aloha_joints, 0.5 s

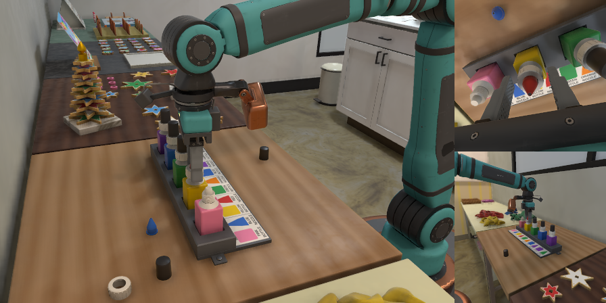R joints -16 6 96 0 77 -168, 695 188 107, 0 0 -100, 8 -100 0, 47. Base. Camera 717 821 454, -11 -89 -44, -99 12 2
[-0.287, 0.113, 1.671, 0.003, 1.350, -2.935, 0.43, 0.000, 0.000, 0.000]

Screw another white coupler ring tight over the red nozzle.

[-0.287, 0.115, 1.670, 0.002, 1.353, -2.842, 0.20, 0.000, 0.000, 0.000]
